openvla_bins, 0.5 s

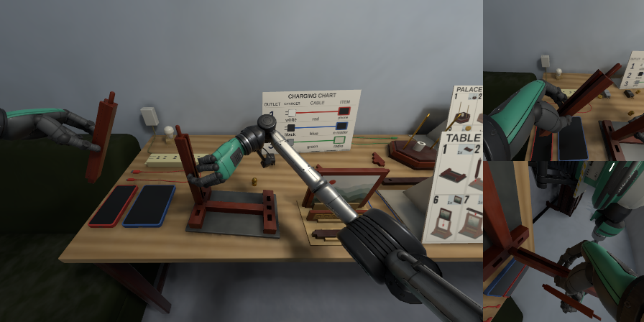R -119 34 447, -94 21 27, -7 65 -76, 19, tips 16 28 124, 24 61 125, 6 62 125, -10 43 56, -22 42 51. L -344 -45 410, 62 48 62, 26 62 -74, 19, tips 13 -28 124, 24 -62 126, 6 -63 125, -10 -43 56, -22 -41 51. Base. Head 0 30. Camera 1275, 0 -77 -63

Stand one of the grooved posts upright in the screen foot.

130 131 134 122 126 133 11 128 128 128 128 128 128 128 128 128 128 128 128 128 128 128 128 128 128 128 128 128 12 128 128 128 128 128 128 128 128 128 128 128 128 128 128 128 128 128 128 128 128
